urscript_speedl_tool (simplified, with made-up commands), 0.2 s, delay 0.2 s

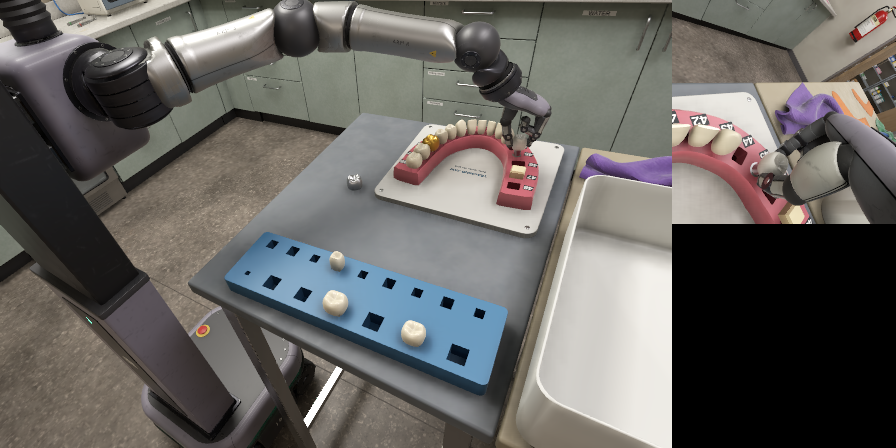R 282 406 619, 0 100 0, 99 0 -13, 10, tips 13 22 104, 13 52 106, 5 38 53, -9 36 47. Base. Camera 477, -9 67 74, 99 13 0

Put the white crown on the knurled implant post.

speedl(in_tool([0.000, 0.000, 0.000, 0.01, -0.02, -0.02]), a=5)
rq_move(255)
set_thumb([0.000, 0.000, 0.000])
set_index([0.000, 0.000, 0.000])
set_middle([0.000, 0.000, 0.000])
set_ring([0.000, 0.000, 0.000])
set_base([0.000, 0.000, 0.00])
